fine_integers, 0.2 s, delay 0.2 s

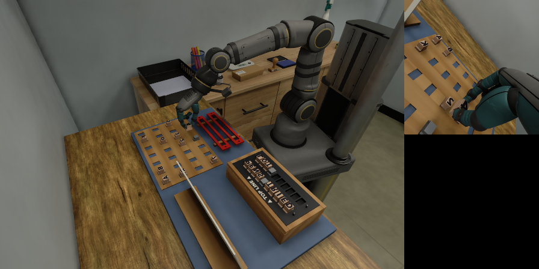R 496 34 95, 3 -3 -100, 97 23 2, 0, tips 19 27 105, 18 51 105, 4 28 69. Base. Camera 601 609 550, -19 -73 -65, -96 27 -1
49571,3362,9534,19275,24317,-50,48,1877,2666,10459,1753,5140,10536,449,2807,6906,0,0,0

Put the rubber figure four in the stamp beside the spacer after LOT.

42683,13891,11945,19209,23945,-153,46,1880,3118,10366,1692,4643,10359,451,2816,6906,-13,-2,0
